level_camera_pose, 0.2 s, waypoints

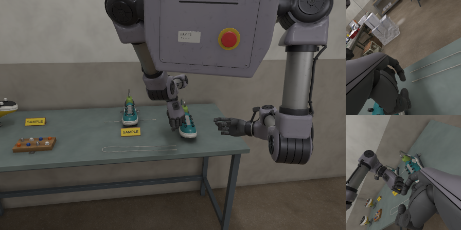R 188 498 965, -100 0 -4, -4 36 93, 10, tips 16 29 109, 22 64 110, 5 43 75, -11 40 66, -27 37 60. L 16 616 1121, 2 100 8, -34 -6 94, 7, tips 16 -31 108, 22 -61 109, 5 -44 74, -11 -40 66, -27 -37 59. Base. Camera 1496, 1 43 90, 100 -3 0
R547624491400500496496536593010t500500500i500500500m500500500r500500500l500500500 L504654530502600508466494594007t500500500i500500500m500500500r500500500l500500500 B500500500

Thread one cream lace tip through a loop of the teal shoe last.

R547630491400500496496536593010r500500499l500499500 L504659530502600508466494594006l500500501 B500499500
